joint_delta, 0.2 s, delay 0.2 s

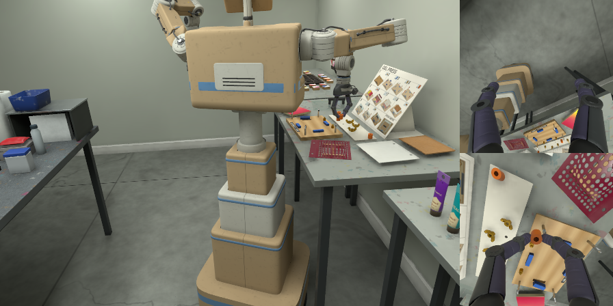R joints 101 59 -114 129 -75 -5 26, 286 -346 929, 1 0 -100, -68 74 -1, 14, tips 0 -16 145, 0 15 146. L joints 144 42 -143 89 -79 37 -64, 392 428 1130, 0 0 -100, 99 -12 0, 126, tips 0 75 146, 0 -74 147. Torso joints 553. Base. Camera -1276 -420 1412, 85 35 -40, 35 -93 -6

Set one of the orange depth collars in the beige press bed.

R474465502515511478570486t500503499i500494498 L501501500502500500500500 B500500500
